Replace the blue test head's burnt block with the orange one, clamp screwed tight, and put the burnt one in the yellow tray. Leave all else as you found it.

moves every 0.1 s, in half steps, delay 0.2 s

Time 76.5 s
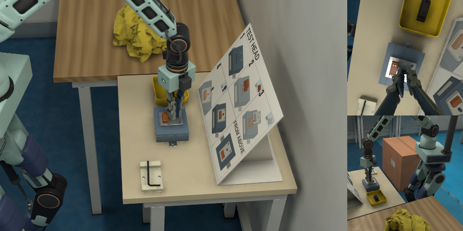C544 R508805571500600501586500551008e447671568

R500500500498618501500
R500500500498618501500
R500500500500622500500
R500500500500610500500
R500500500498568501500
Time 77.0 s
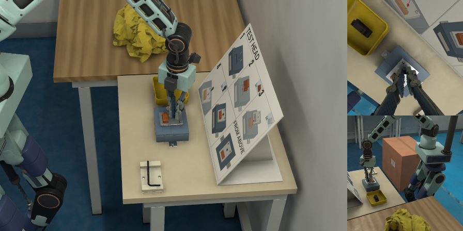C544 R508805571500600500584500445008e445674580

R500500500498526501500
hold
hold
R500500500500500500510
R500500500500500500506
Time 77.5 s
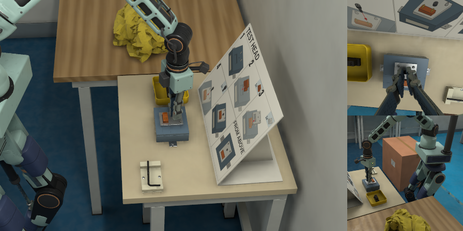C544 R508805571500600500544500410008e443677585

hold
hold
R500496500500472500500
R500490500500426500500
R500488500500392500500
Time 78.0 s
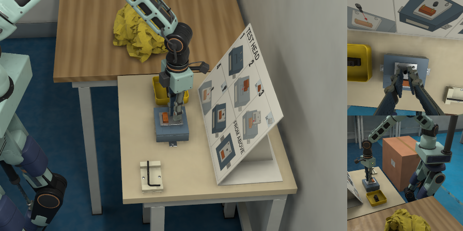C544 R508805571500600500546500411014e443677585

R499494498502382499500
R498498501502380499500
R500500500500380500500
R500500500500380500500
R500500500502380499500
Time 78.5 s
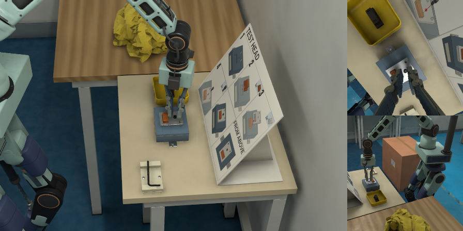C544 R508803571500600500600500492014e445672576

R499498498502382499500
R500500500500382500500e509494452
R500500500500380500500
R502500499500380500500
R500500500500380500500
